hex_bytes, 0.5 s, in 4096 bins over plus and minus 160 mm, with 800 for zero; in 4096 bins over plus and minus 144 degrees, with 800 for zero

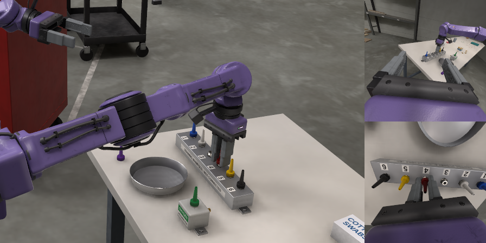R 156 762 1263, 0 100 -1, -66 0 75, 19. L -229 577 1538, 95 10 -29, -29 0 -96, 94. Camera 819, 4 47 88, 100 -8 0

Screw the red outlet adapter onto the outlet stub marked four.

8058078008008006F6A34800800801800800800000
